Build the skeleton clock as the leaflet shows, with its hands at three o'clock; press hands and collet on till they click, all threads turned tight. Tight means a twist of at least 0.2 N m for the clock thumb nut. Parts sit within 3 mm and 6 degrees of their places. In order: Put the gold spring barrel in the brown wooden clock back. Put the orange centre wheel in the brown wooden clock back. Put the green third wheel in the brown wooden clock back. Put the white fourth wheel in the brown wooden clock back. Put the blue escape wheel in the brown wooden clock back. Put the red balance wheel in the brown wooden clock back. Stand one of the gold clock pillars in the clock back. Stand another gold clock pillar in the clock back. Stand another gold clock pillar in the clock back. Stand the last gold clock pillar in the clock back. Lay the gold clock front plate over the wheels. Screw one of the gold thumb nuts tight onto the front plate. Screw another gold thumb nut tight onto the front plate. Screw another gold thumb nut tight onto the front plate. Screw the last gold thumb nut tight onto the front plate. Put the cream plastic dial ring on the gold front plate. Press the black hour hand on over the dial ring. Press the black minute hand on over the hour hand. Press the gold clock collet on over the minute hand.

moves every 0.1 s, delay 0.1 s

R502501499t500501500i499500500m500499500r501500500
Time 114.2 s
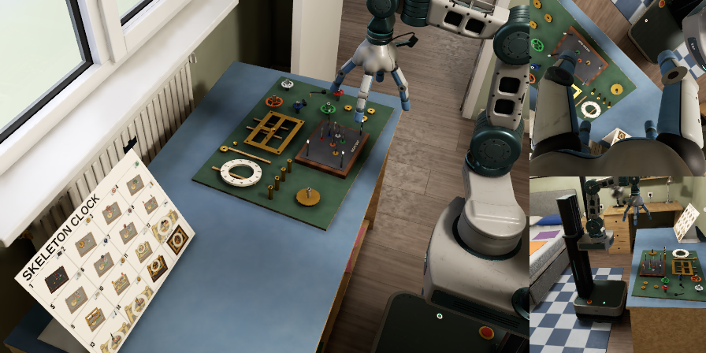C544 R571701529500600500459500409160t500407658i593500658m500593658r407500658e641643499

R501501499t500512500i488500500m500488500r512500500
R501503499
Rt500511500i489500500m500489500r511500500
R502502499t500510499i490500499m500490499r510500499
Rt500511500i489500500m500489500r511500500
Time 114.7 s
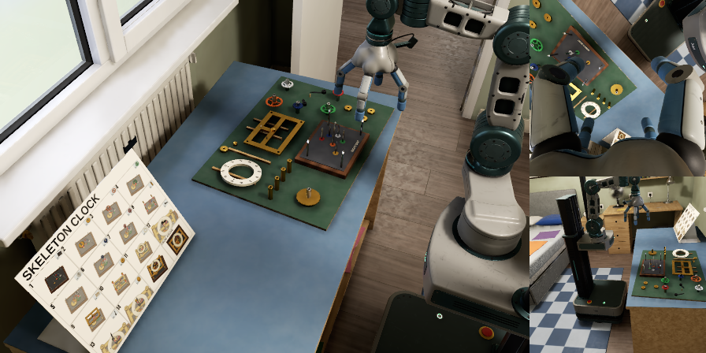C544 R571702529500600500459500409142t500420658i581500658m500581658r419500658e641643499

Rt500511500i489500500m500489500r511500500
Rt500512500i489500500m500489500r511500500
Rt500511500i489500500m500489500r511500500
R502501499t500511500i489500500m500489500r511500500
R503501498t500512500i489500500m500489500r511500500
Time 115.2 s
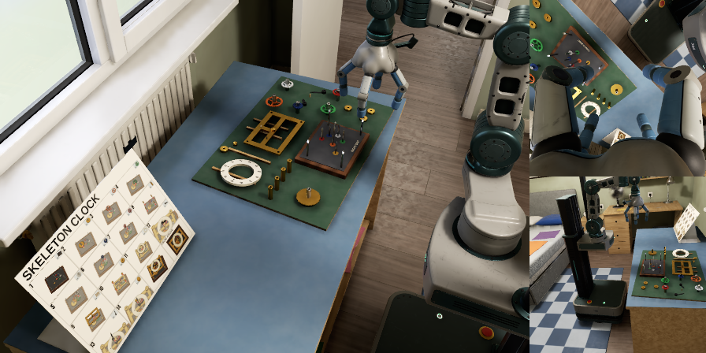C544 R571702529500600500459500409108t500438658i565500658m500565658r435500658e641643499

Rt500512500i489500500m500489500r511500500
Rt500512500i489500500m500489500r511500500
Rt500512500i488500500m500488500r512500500
Rt500512500i488500500m500488500r512500500
Rt500513500i487500500m500487500r513500500
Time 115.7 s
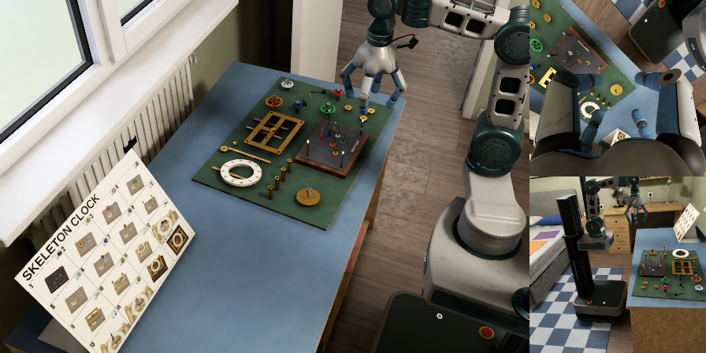C544 R571702529500600500459500409074t500456658i549500658m500549658r451500658e642643499

Rt500513500i487500500m500487500r513500500 B500500496
Rt500513500i487500500m500487500r513500500 B500500490
Rt500513500i487500500m500487500r513500500 B499500483
R502501499t500512499i487500499m500487499r513500499 B499500477
Rt500506499i486500499m500486499r514500499 B499500471
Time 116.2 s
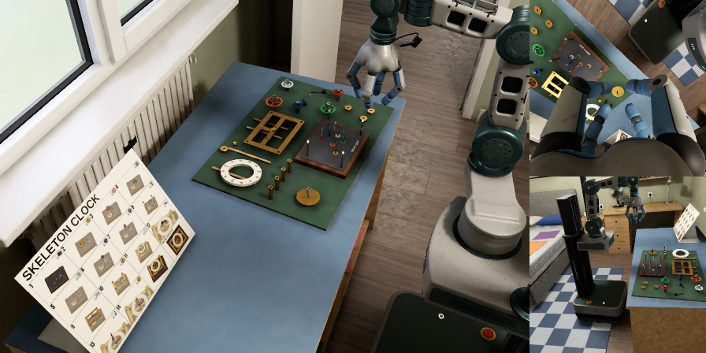C544 R574702532500600500456500410036t500476658i530500658m500530658r470500658e643643499

R502501500t500504499i494500498m500494498r506500498 B499500465
Rt500513494i481500491m500481491r519500491 B498500460
Rt500503499i494500498m500494498r506500498 B498500454
Rt500510494i482500491m500482491r518500491 B498500449
Rt500494504i505500505m500505505r495500505 B498500444
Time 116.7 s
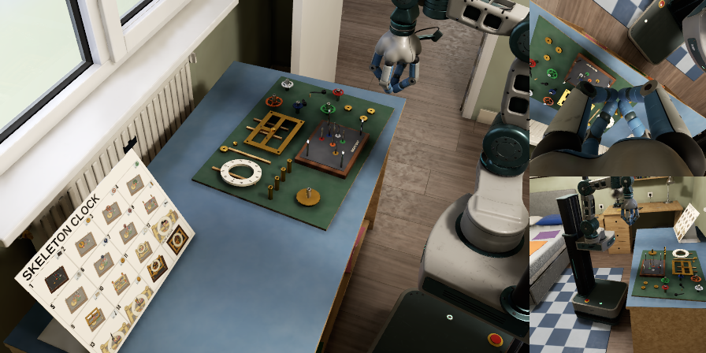C544 R588702543500600500443500418007t500487654i513500653m500513653r487500653e651643500

R502501499t500502500i497500499m500497499r503500499 B497500439
Rt500493503i508500504m500508504r492500504 B495500430
Rt500496502i505500503m500505503r495500503 B495500426
B497500426
B498500424
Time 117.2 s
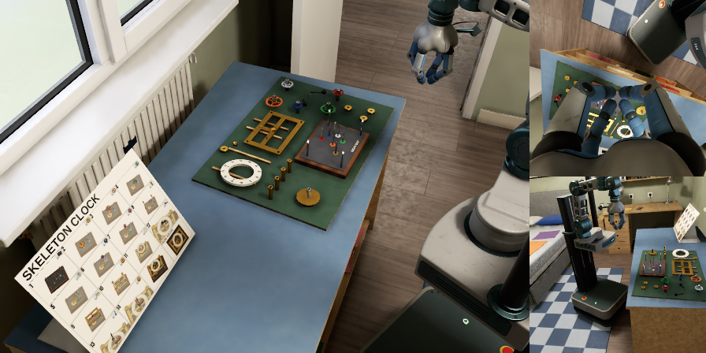C544 R615702555500600500425500434016t500482657i517500656m500517657r483500657e662643501

B498500421
B497500419
B497500417
B497500416
B497500415
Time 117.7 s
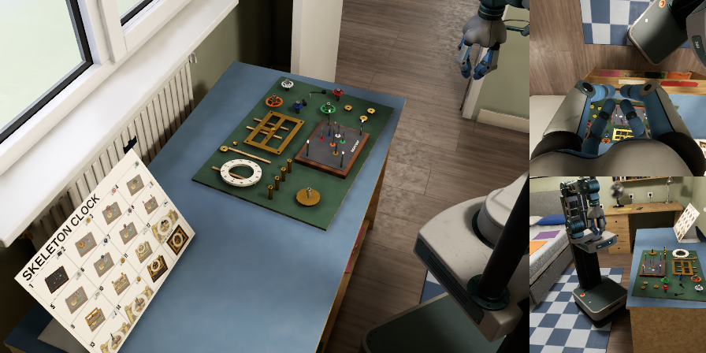C544 R648702561500600500409500459018t500481658i518500658m500519658r481500658e677643496

R503501499 B496500415
B496500414
B497500415
B497500417
B496500420
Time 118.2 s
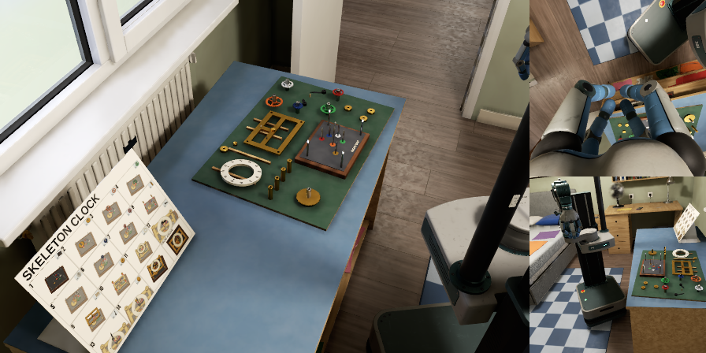C544 R686702556500600500400500491018t500481658i518500658m500519658r481500658e693643486

B495500422
B495500425
B496500427
B497500430
B497500433
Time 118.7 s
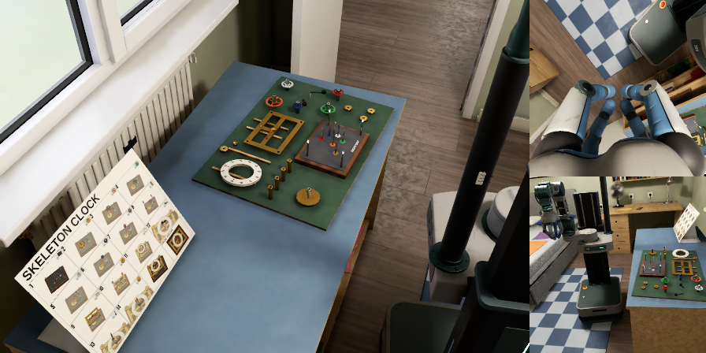C544 R714702543502600499402502519018t500481658i518500658m500519658r481500658e703643469

B496500432
B497500435
B499500445
B499500453
R506502496 B499500458
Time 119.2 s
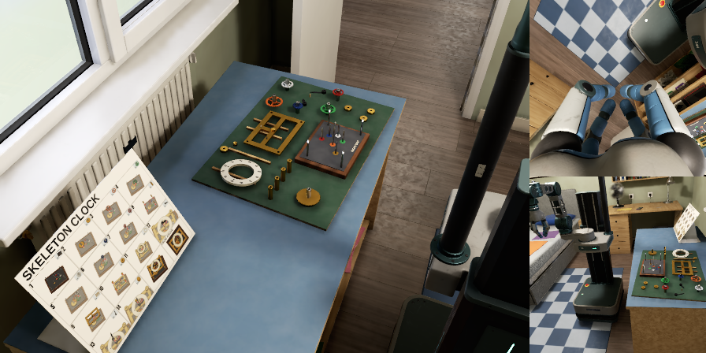C544 R736702524500600500409501541018t500481658i518500658m500519658r481500658e708643459

B499500463
B499500469
R502501500 B498500475
B499500481
R509505502 B500500488
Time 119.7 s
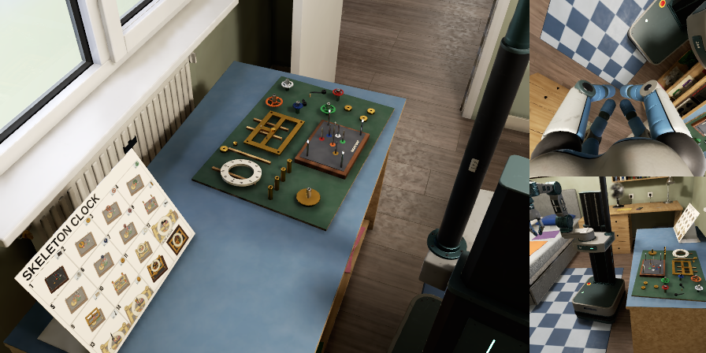C544 R743701513501600500414501552018t500481658i518500658m500519658r481500658e710643452

B500500495
R514506502 B505500497
B519500494
B535500490
R502503508 B546499488
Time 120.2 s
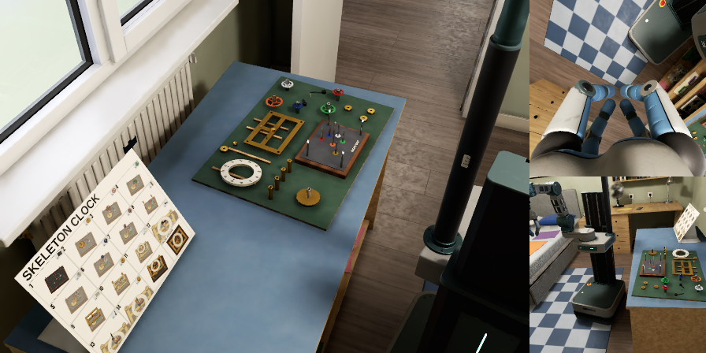C544 R751702513501600500418501557018t500481658i518500658m500519658r482500658e715644455

B551500488
R494500504500498500500 B548500490
R488497502 B538500489
R485494499 B522500491
R492497497501501499500
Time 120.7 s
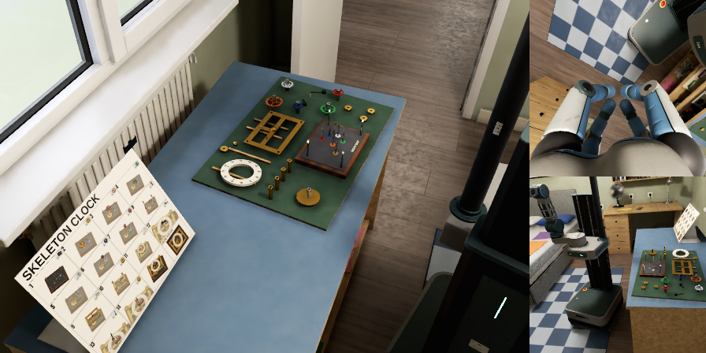C544 R768702530500600500418500558018t500481658i518500658m500519658r481500658e726643471

B501500504
B502500510
B504500518
R502502501 B506500525
B508500532
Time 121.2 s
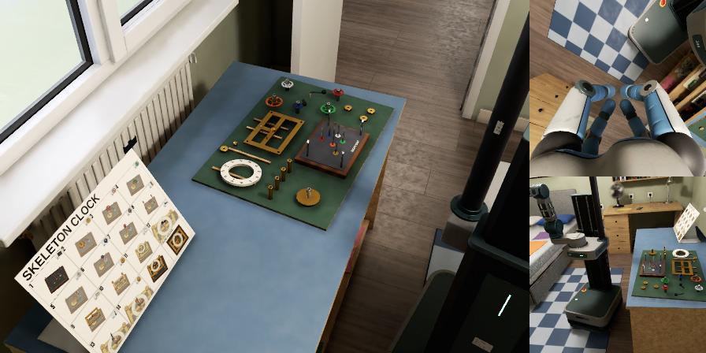C544 R766702535500600500417500555018t500481658i518500658m500519658r481500658e727643473

R500501501 B510500538
B512500543
B514501549
B515501555
B516501559
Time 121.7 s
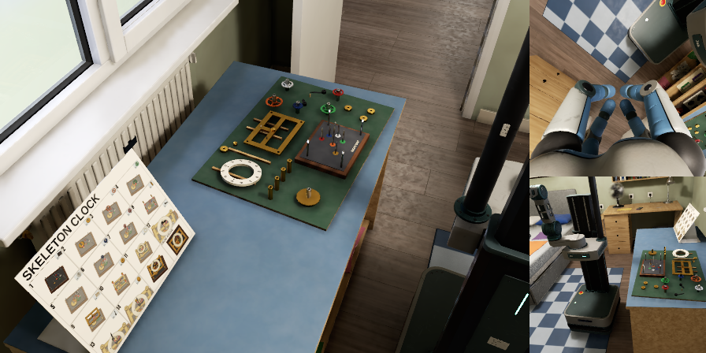C544 R757702555500600500409500541018t500481658i518500658m500519658r481500658e728643486

B518501563
B519501568
R499502501 B520501572
B521501575
B522502579
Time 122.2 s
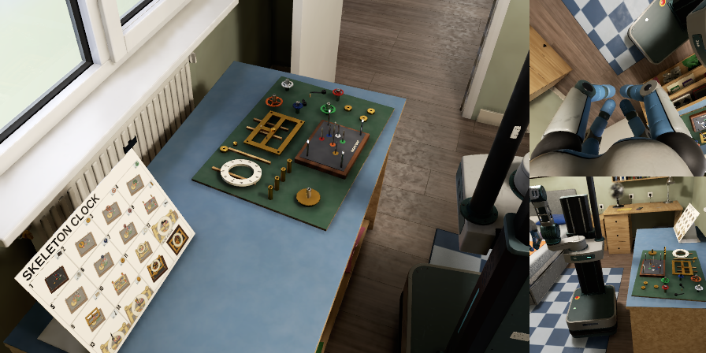C544 R737702581500600500402500518018t500481658i518500658m500519658r481500658e726643508

B522502582
B523502583
R500501499500499500500 B523502583
R500501500 B523502585
B524502586
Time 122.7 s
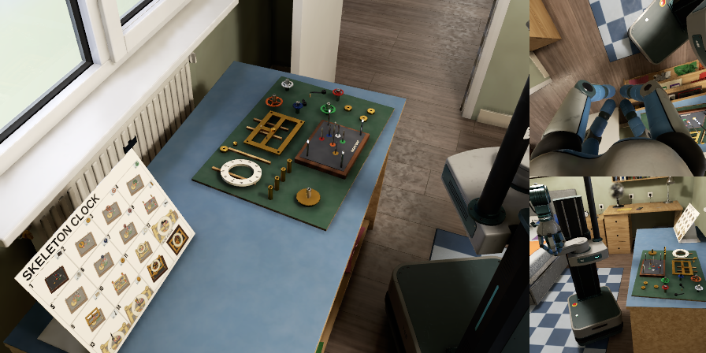C544 R704702607500600500401500486018t500481658i518500658m500519658r481500658e717643533

B524502585
B523502584
B523502583
B523502581
B522502578
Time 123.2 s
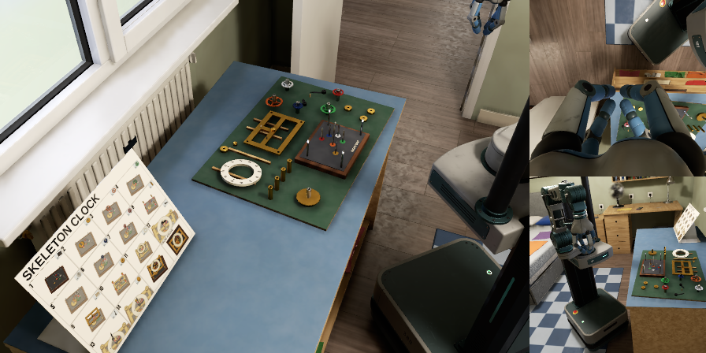C544 R663702620500600500411500455018t500481658i518500658m500519658r481500658e699643555

B521502575
B520502572
B520502569
R501501500 B519502565
B517502560
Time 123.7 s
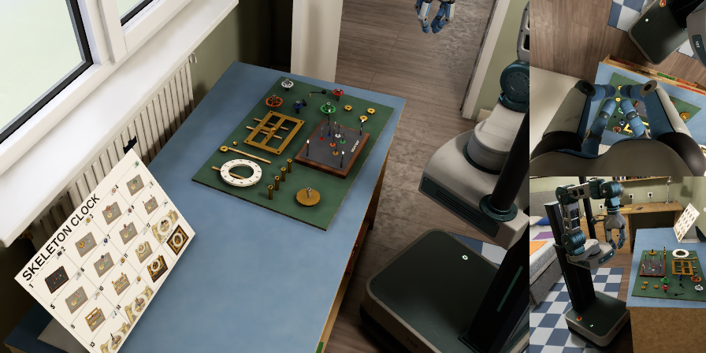C544 R625703623500600500427500432018t500481658i518500658m500519658r482500658e678643568

B516501555
R512493489501501501500 B513501550
B512501546
B512501541
B510501534
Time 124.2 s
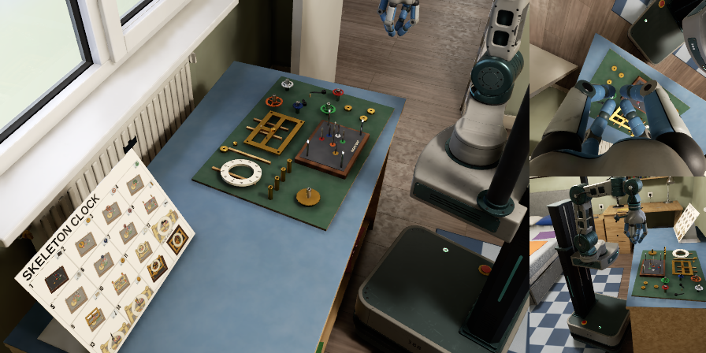C544 R600702617500600500441500419018t500481658i518500658m500519658r482500658e664643572

B508501528
B506501522
R502501499 B504501516
B502501510
hold
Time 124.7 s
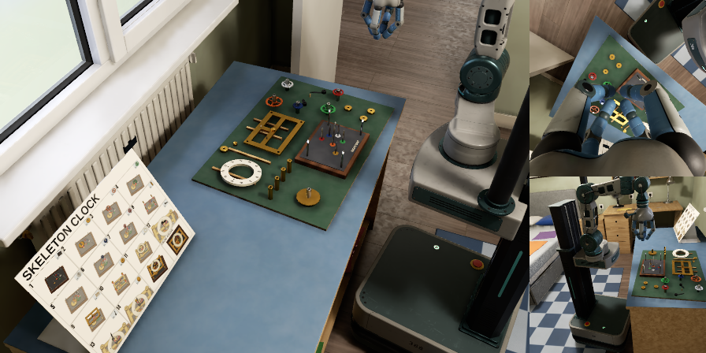C544 R589702613500600500449500414018t500481658i518500658m500519658r482500658e656643574

hold
hold
B502500502
B509500508
B517500516
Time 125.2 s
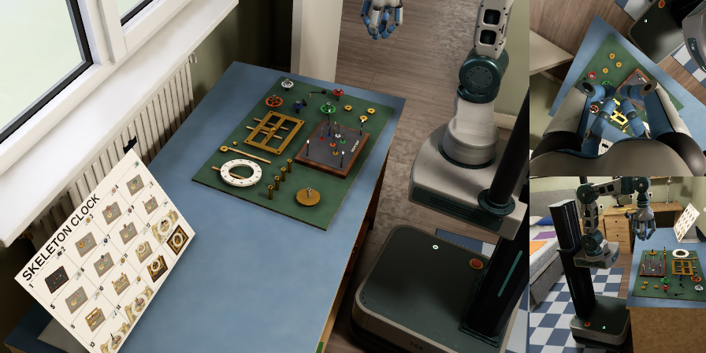C544 R588702612500600500449500414018t500481658i518500658m500519658r482500658e655643574

B517500515
hold
hold
R504500498
hold
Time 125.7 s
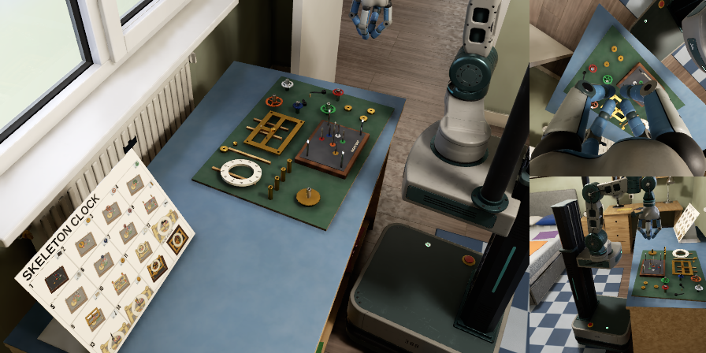C544 R581702613500600500452500412018t500481658i518500658m500519658r482500658e648643577

hold
hold
R501501498 B500500500
R494505496
R478513488500499500500
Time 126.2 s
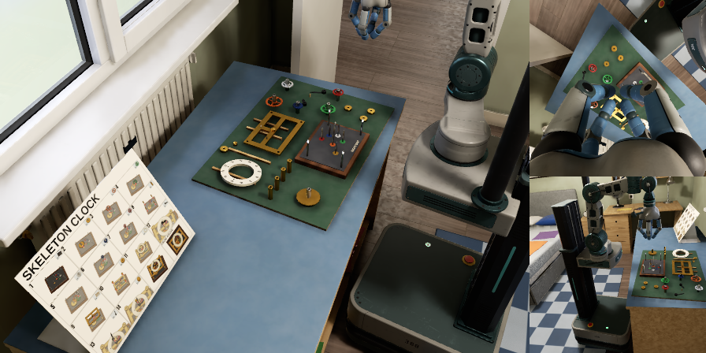C544 R580702612500600500452500412018t500481658i518500658m500519658r482500658e648643577

R457524475
R439535458500498500500
R429545439
R426554419501497501500
R431560401501497501500
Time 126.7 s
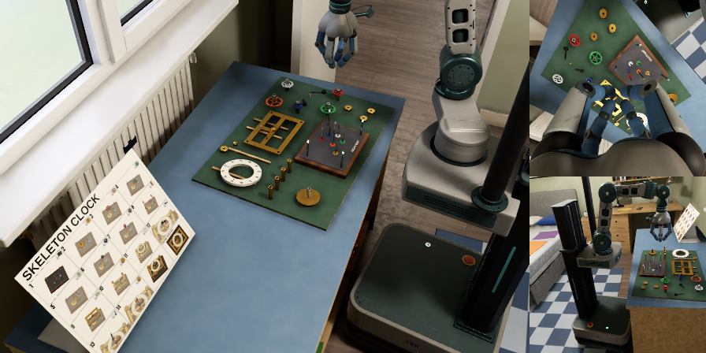C544 R552719592501600500454500411018t500481658i518500658m500519658r482500658e630644578

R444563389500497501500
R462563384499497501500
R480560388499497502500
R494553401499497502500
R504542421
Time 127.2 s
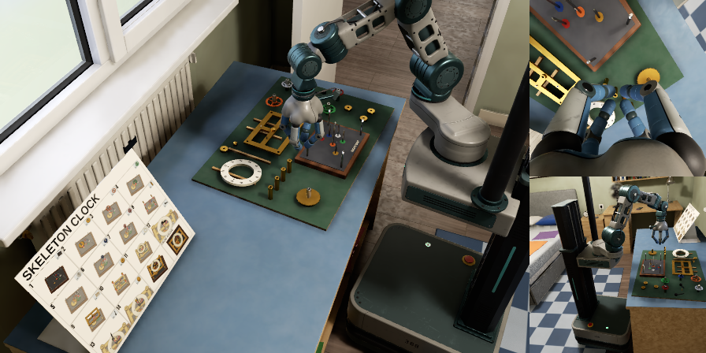C544 R530751535501600501460501409018t500481658i518500658m500519658r482500658e595652560

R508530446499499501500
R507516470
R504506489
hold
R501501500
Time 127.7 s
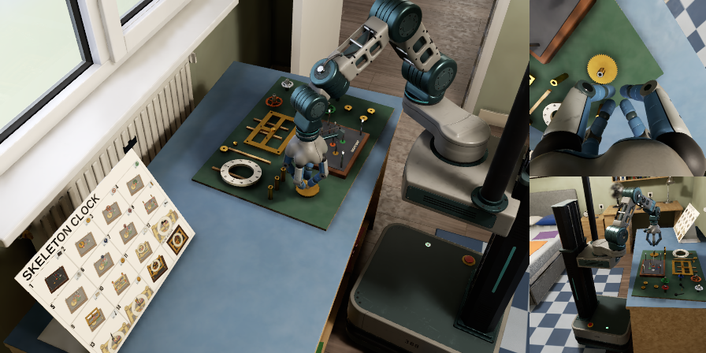C544 R532761515501600500461500408018t500481658i518500658m500519658r482500658e587657547

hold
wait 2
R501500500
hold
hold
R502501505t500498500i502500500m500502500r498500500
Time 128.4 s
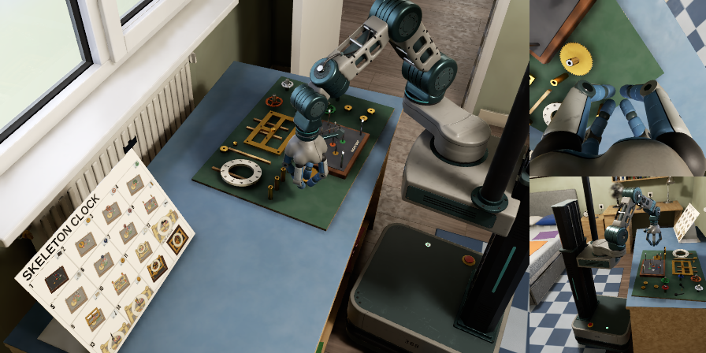C544 R532761516500600500461500408018t500481658i518500658m500519658r482500658e587657547

R503502512500499500500i503500500
R505503523r498500500
R507503532500499501500
R508504541500499501500
R509506544501498500500
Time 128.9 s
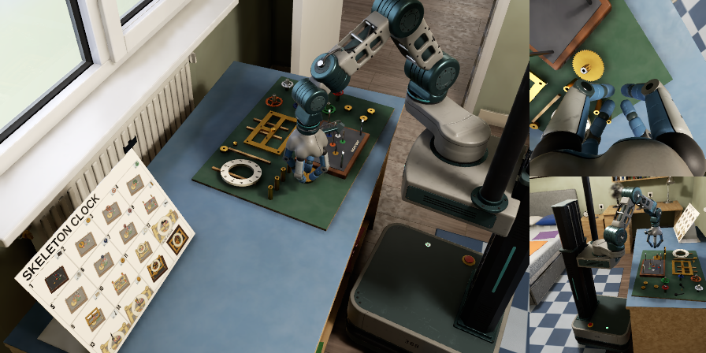C544 R533762525500600500462500408022t500479658i521500658m500520658r480500658e590656552

R507511537
R505517526
R503521514
R502521505500500500500
R502517500
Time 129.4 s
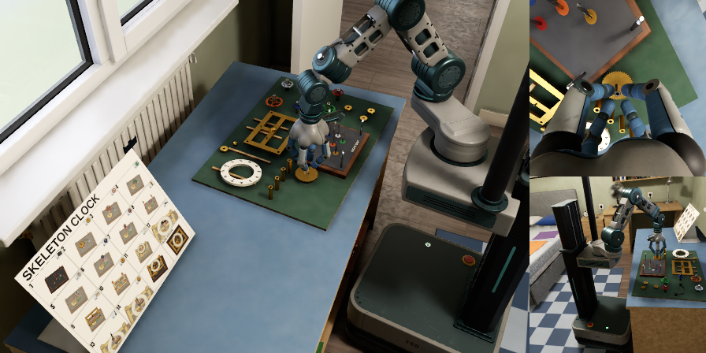C544 R536769541500600500464500407022t500479658i521500658m500520658r479500658e591656559

R502512499
hold
R501502499
hold
hold
Rt500506500i494500500m500494500r506500500
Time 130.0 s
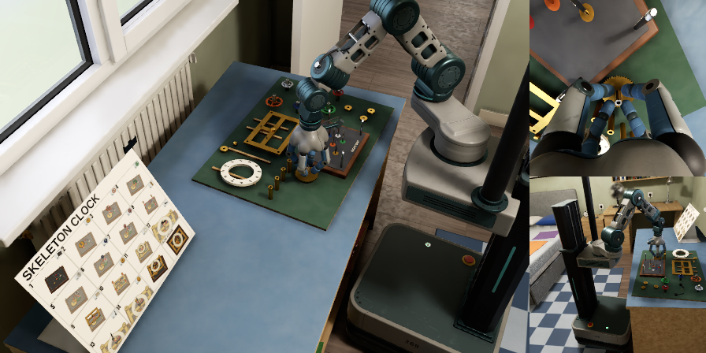C544 R536774542500600500464500407022t500479658i521500658m500520658r479500658e588658558

hold
Rt500506500m500494500r506500500
Rt500506500i494500500m500494500r506500500
Rt500506500i494500500m500499500r506500500
Rt500502499i498500499m500497499r502500499
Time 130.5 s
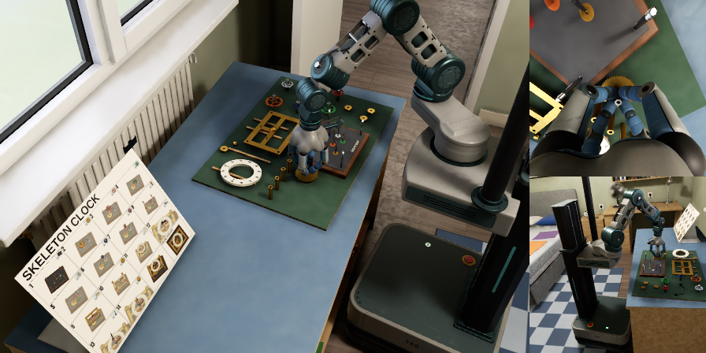C544 R536774542500600500464500407010t500486658i515500658m500515659r486500658e588658558

Rt500505496i492500495m500490494r508500495
Rt500509494i485500491m500483491r515500491
R501500499t500513493i481500489m500479488r519500489
R501497499
R501493499
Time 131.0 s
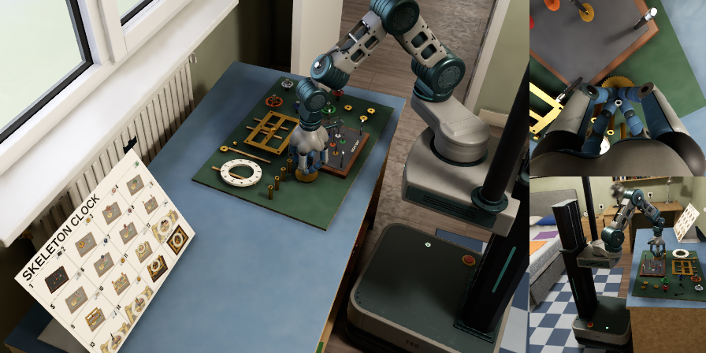C544 R536774542500600500464500407007t500488657i514500657m500514658r488500657e588659558

R502486499
R503479501
R510470507500499500500
R518465515500498500500
R526465522500498500500
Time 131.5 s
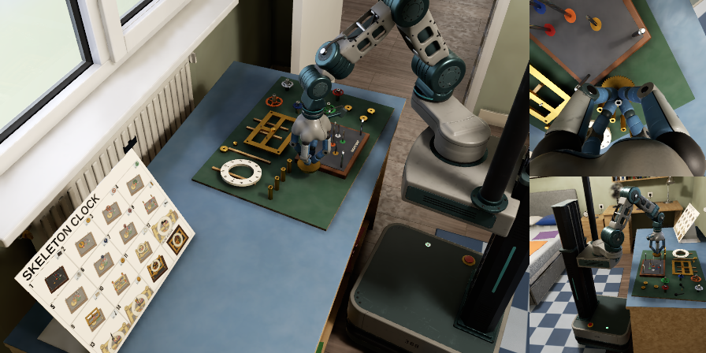C544 R538763544500600500465500407007t500488657i514500657m500514658r488500657e594654560

R531468526500498500500
R533469527
R533470527500498499500
R530479525
R525491521501498499500
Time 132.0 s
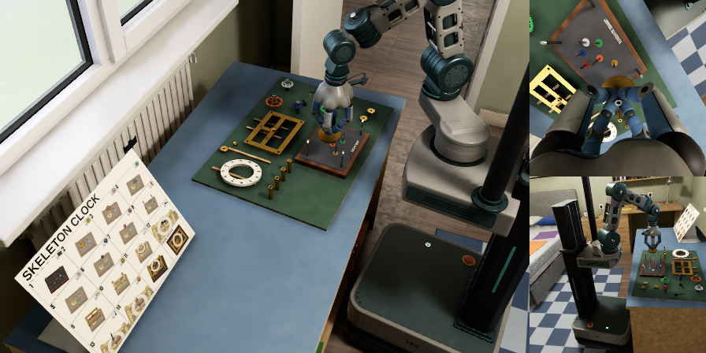C544 R553747558499600499468499405007t500488657i514500657m500514658r488500657e617645570

R516508512
R506519503
R501520499
R501513499
R502506499
